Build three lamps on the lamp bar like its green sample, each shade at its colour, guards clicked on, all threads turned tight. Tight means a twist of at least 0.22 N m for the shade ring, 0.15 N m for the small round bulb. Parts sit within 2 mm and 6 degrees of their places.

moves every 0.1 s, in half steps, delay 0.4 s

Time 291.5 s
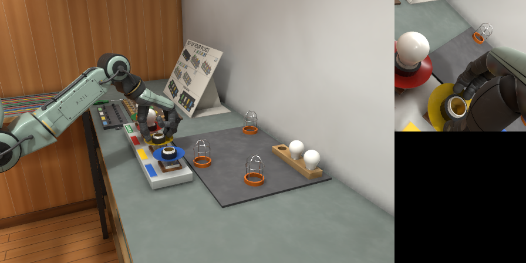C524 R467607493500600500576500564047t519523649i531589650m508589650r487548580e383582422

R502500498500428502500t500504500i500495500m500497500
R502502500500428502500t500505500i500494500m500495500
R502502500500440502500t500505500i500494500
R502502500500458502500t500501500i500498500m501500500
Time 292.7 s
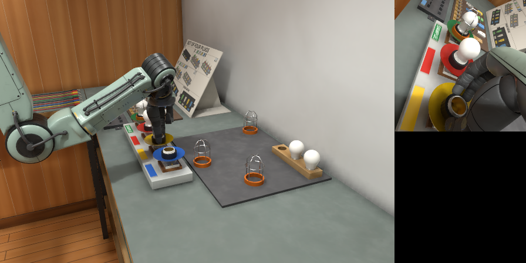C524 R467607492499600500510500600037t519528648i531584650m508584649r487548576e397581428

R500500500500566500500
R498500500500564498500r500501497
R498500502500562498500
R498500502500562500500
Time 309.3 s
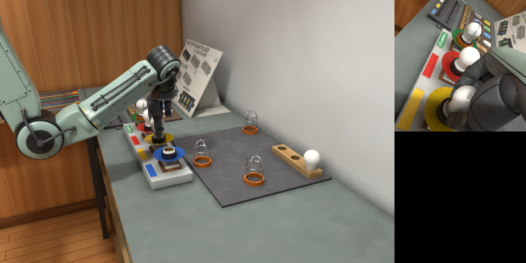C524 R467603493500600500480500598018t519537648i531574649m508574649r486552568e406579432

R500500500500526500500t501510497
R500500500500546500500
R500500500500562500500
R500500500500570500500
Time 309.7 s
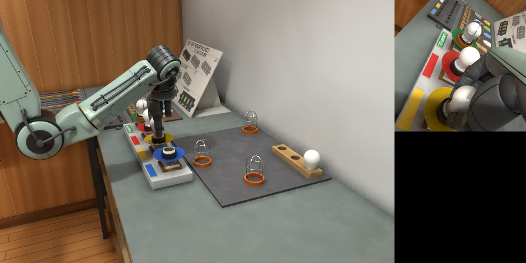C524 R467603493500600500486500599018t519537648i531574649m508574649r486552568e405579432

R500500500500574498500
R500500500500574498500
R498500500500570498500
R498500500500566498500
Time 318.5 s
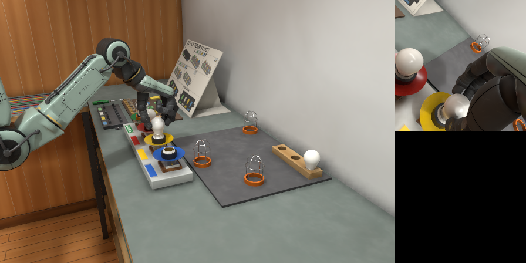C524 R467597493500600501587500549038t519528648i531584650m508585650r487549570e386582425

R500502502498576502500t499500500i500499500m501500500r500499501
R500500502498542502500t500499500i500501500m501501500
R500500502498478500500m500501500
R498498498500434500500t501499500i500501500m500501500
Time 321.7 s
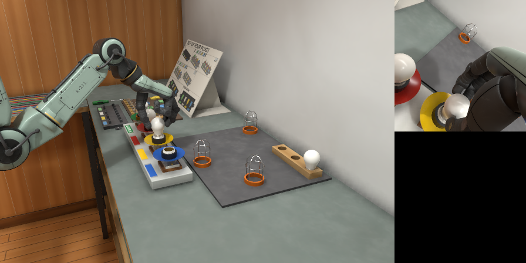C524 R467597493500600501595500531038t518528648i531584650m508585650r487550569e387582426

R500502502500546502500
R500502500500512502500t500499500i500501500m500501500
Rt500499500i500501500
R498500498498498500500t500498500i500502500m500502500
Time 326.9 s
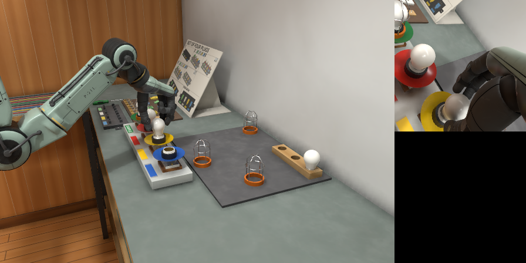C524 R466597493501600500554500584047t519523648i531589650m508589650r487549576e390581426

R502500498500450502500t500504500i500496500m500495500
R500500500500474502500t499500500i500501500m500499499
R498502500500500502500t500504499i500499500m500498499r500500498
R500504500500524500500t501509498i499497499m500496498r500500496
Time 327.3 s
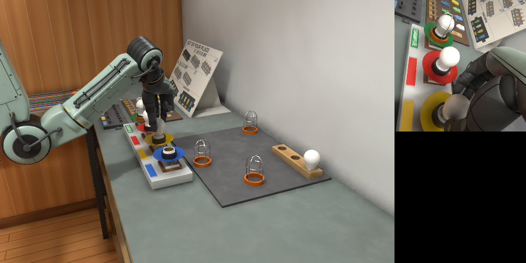C524 R467597493500600500497500600040t520527649i531586650m508586650r487548580e402580431

R498502500500554500500t501511498i499496499m500495499
R498502500500576500500i500495499m500494498r500500496
R498500502500580500500m500494499r500500497
R498500502500576500500r500500497
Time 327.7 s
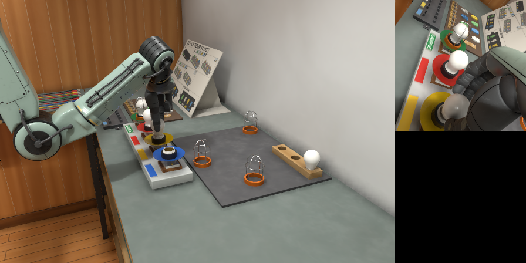C524 R467597493500600500504500600038t519528648i530585649m508585649r487548577e403579431

R500502502500572498500i499496500r500501497
R498502502500570498500
R498500502500570498500r500501497
R500502502500570500500
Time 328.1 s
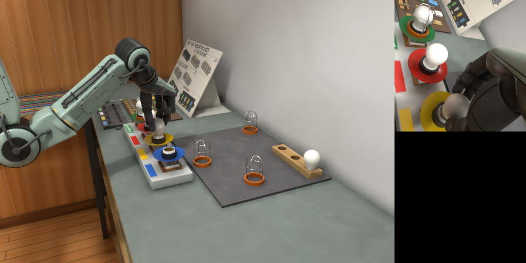C524 R467597493499600500553501585038t518528648i531585649m508585650r487548574e391581427

R500502502500570500500t503510498r500501497
R500502502500572500500
R500502502498574500500r500501498
R500502504498574500500t501505499i500498499m500498499r499500500
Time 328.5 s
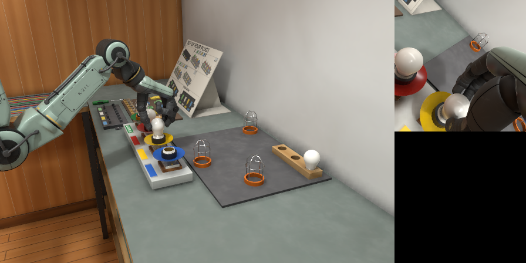C524 R467597493500600500588500547038t518528648i531584650m508585650r487550570e386582425

R500502504498574500500t499500500i500499500m500501500r500499501
R500500502500554502500t499499500i500501500
R500500502500518502500t500499500
R500500502498498500500i500501500m500501500
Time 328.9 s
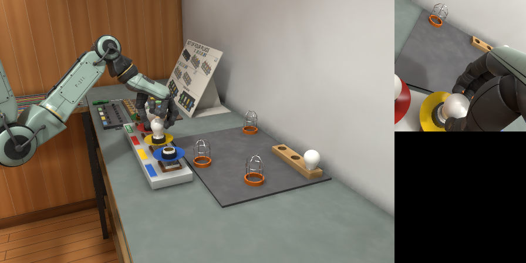C524 R467597493500600501599500486038t519527648i531585650m508585650r486550568e390581431

Rt501498500i500502500
Rt500497500i500503500m500503500
Ri500503500
Rt500499500
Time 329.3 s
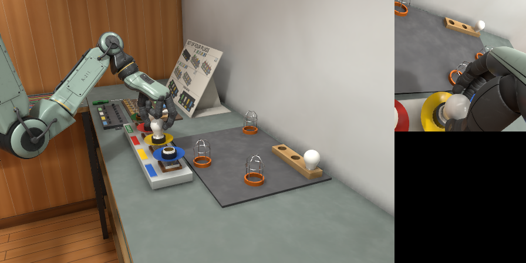C524 R467597493500600500596500472041t518526648i531586650m508586650r487550569e393581435

R500500498500484500500t501499500m500501500r500499505
R500498498500460500500r500499507
R500496498500442500500r500499507
R500498498502432500500r500500505
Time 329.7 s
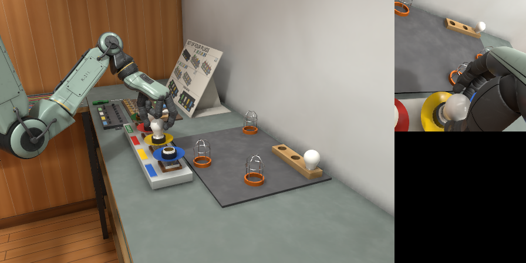C524 R467597494500600500597500474047t518523648i531589650m508589650r487549569e393581435

R500500498502426500500r500500504
R500500498502426500500
R500498498502430498500
R500498500502432498500
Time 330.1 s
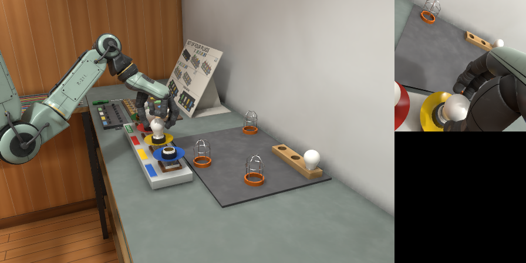C524 R467597493500600500599500512047t519523648i531589650m508590650r487548577e389581428

R500500500500432500500
R500500498500432500500
R502500498502430500500
R502500498502430502500
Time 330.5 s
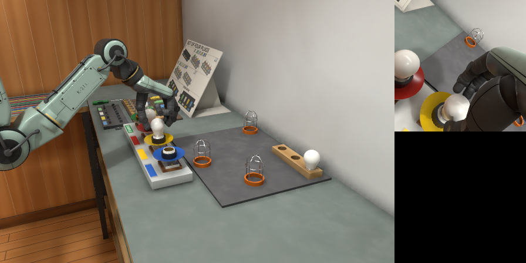C524 R466597493500600500574500567048t519523648i531589650m508590650r487548579e387582425

R502500498500430502500t500501501i500498500m500498500
R500500500500428500500t500504501i500495500m500495500
R500500500500432502500m500495500
R502500498500452502500t500505500i500495500m500495500
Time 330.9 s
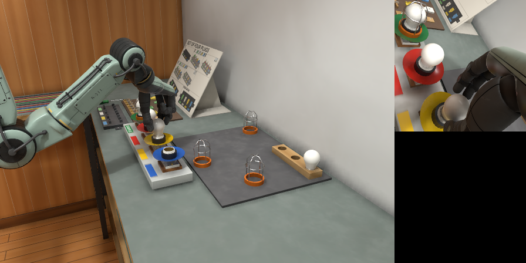C524 R467597493500600500536500593048t519523648i531589650m508590650r487548579e394581428

R502500498500474502500t500504499i500499500m500499499
R500500500498500502500t500508498i500497499m500497499r500500498
R498502500498524500500t501512497i499495498m500496498r500500496
R498502500500554500500t501511498i499495499m500495499
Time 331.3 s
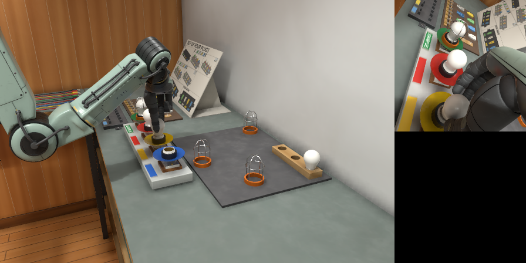C524 R467597493500600501490499599040t520526649i531585650m508585650r487548579e405579432

R498502500500578500500t501511498i499494499m500494498r500500496
R498500502500582500500r500500497
R498500502500576500500r500500497
R500502500500572500500t502511498r500501497
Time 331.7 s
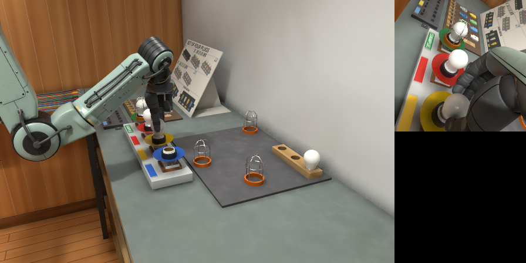C524 R467597493500600500507500600038t519528648i531585649m508585649r487548576e401580430

R498502500500570498500
R498500502500570498500r500501497
R498500502500570500500
R500502502500570500500r500501497
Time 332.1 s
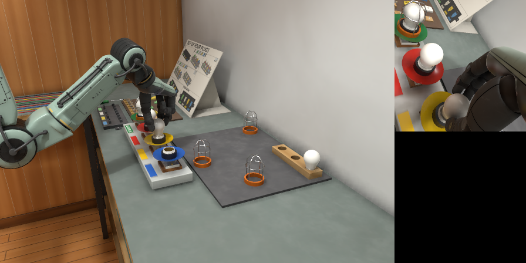C524 R467598493499600500561500579037t519528648i531584650m508585649r487549572e389582426

R500502502498570500500
R500500502498572500500
R500500502498574500500t502507499i499497499m500497499
R500502502498574500500t500501500i500499500m500499500r500500501
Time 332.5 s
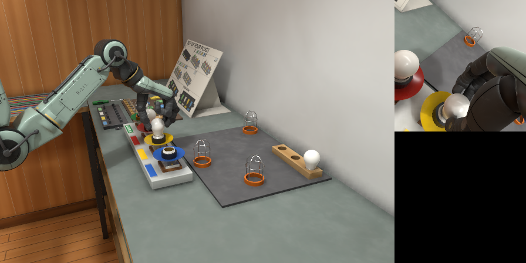C524 R467598493500600501593500538037t519528648i531584650m508585649r487550569e386582425

R500500502500552500500t500499500i500501500m500501500
R500498502500496500500
R498498500498450500500t500499500i500501500m500501500
R498498498498430500500t500499500i500501500m500501500
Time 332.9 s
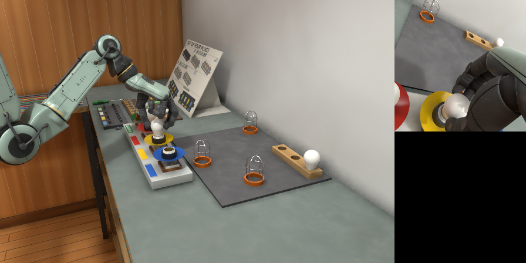C524 R467598493500600501598500479039t518527649i531585650m508585649r487550568e391581432

R498498498500426500500t500497500i500503500m500503500
R500500500502426500500i500503500
R500500500502428500500
R500500498502430500500r500499503
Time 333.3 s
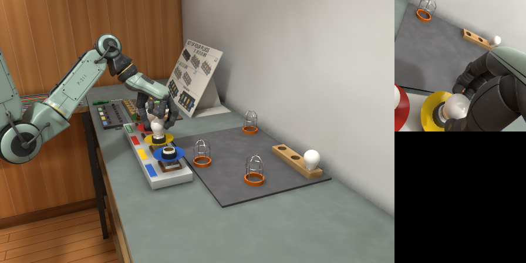C524 R467597493500600499599500515042t519526649i531586650m508587650r487550569e389581429

R500500498502432500500r500499506
R502500498500432500500t501499500r500499507
R502500498500430500500r500499507
R502500500502430500500
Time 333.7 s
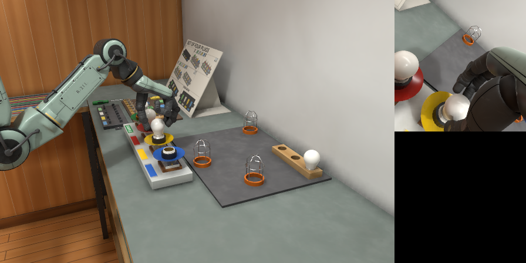C524 R466597493500600500577500564047t519523649i531589650m508590650r487550570e386582425

R500500500502430500500t500501500m500499500r500499503
R500500498500430502500t500505500i500496500m500496500r500500502
R502500498498430502500m500495500
R502498500500444502500t500505500i500496500m500495500
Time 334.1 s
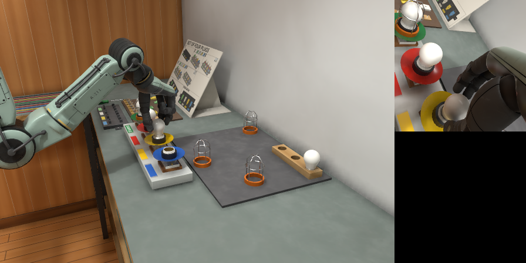C524 R467597493500600500540500592048t519523649i531589650m508590650r487549578e393581427

R502498500500466502500t500501500i500501500m499500500
R500500500500494502500t500505499i499499500m500499499r500500498
R498502500500516500500t500509498i499497499m500497499r500500496
R498502500498544500500t501510498i499495499m500496499
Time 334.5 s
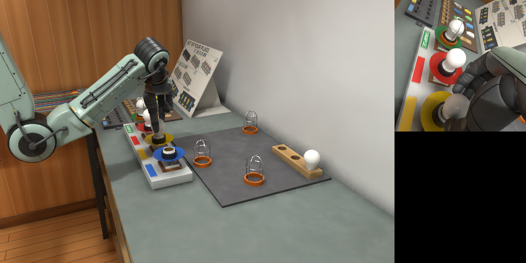C524 R467597493500600501488499599040t520526649i531585650m508585650r487548580e405579432

R498502500498570500500t502510498i500494499m500494499r500500496
R498502502500580500500r500500497
R498502502502578500500r500500497
R498502500500574500500r500500497
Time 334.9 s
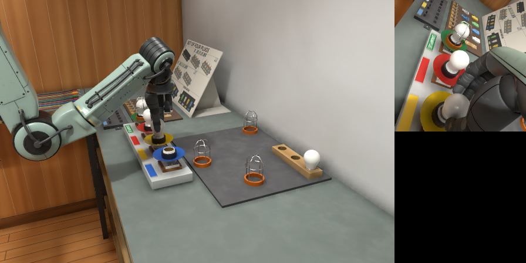C524 R467598493500600500509500600038t519528648i530585649m508585649r487549576e402580431

R500502500500570498500t502511498r500501497
R500502502500570498500
R498502502500570500500r500501497
R498502502500568500500
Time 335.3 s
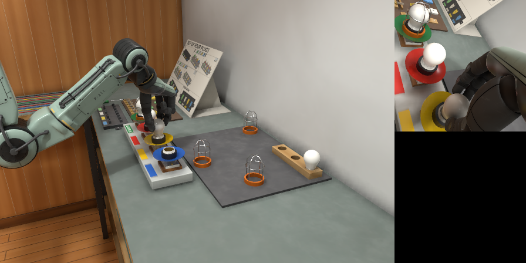C524 R467598493499600500557500582038t519528648i531584650m508585649r487549573e390581426

R500502502498570500500
R500502502498572500500r500501498
R500502502498572500500t502509499i499497500m500496499r500501499
R500502502498574500500t501503500i500499500m500499500
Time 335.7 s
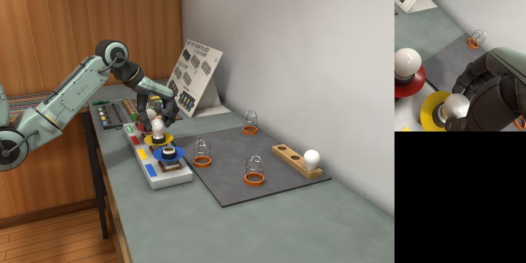C524 R467598493500600501590500543038t519528648i531584650m508585650r487550569e386582424

R500502502500572500500t500499500i500501500m500501500r500499501
R500502502500544500500
R500502502498510502500t500499500i500501500m500501500
R500500500498496502500t500499500i500501500m500501500
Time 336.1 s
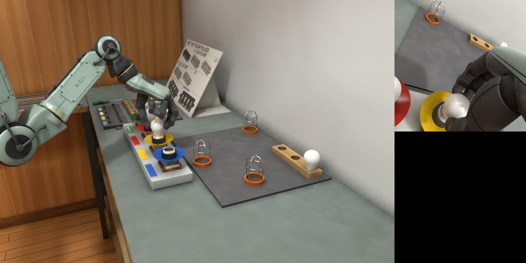C524 R467598493500600501599500483039t519527649i531585650m508585650r487551568e390581431

Rt500497500i500503500m500502500
Rm500503500
Rm500502500r500500502
R500500502500498500500r500499506
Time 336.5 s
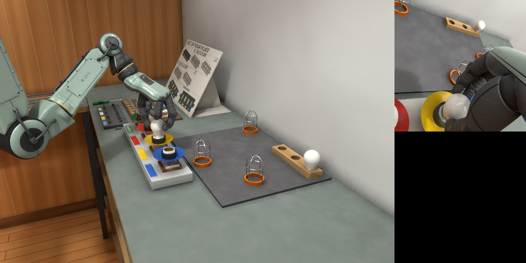C524 R467598493500600500596500472041t519526649i531586650m508587650r487550569e393581435

R500498500500476500500t501499500i500501500r500499507
R500498498500452500500r500499507
R500498498500438500500r500500505
R498498498502430500500
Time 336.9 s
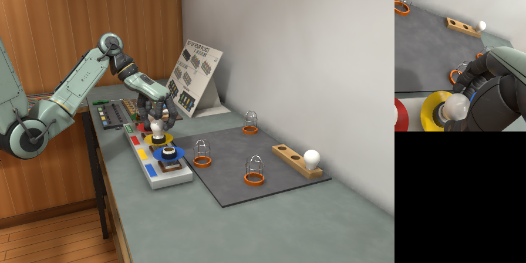C524 R467598493500600500596500473046t519524648i531589650m508589650r487549571e393581435

R498500498502426500500r500500502
R500500498502428498500
R500498498502432498500
R500500498502432500500
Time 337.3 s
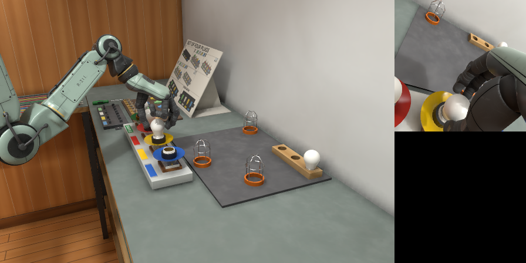C524 R466598493499600500597501524047t519523648i531589650m508589650r487549579e388582427

R500500498500430500500
R502500498500430500500
R502500500502430500500
R502500500502428500500
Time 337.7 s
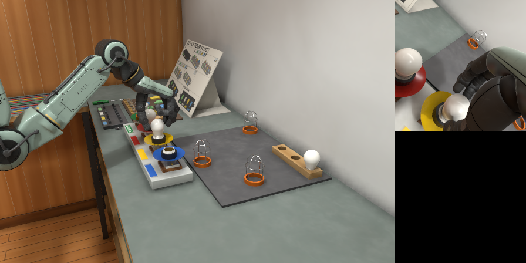C524 R466598493500600500576500565047t519523648i531590650m508589650r487548579e387582425

R502500498500428500500t500502500i500498500m500498500
R502500498500428502500t500505500i500495500m500495500
R500498500500434502500
R502498500498452502500t500504500i500495500m500495500
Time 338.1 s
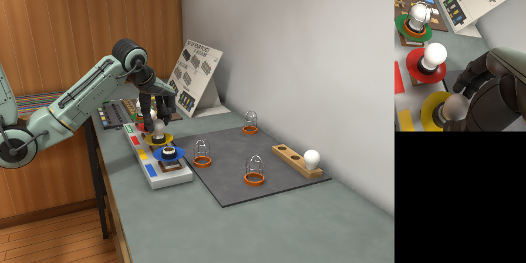C524 R466598493501600500531499595047t519523648i531590650m508589650r487548579e394581428

R500500500498476502500t500501500i499500500m500499500
R500502498500502502500t500505499i499499500m500498499r500500499
R498504498500526502500t500510498i499497499m500496498r500500496
R498502500500550500500t501510498i500495499
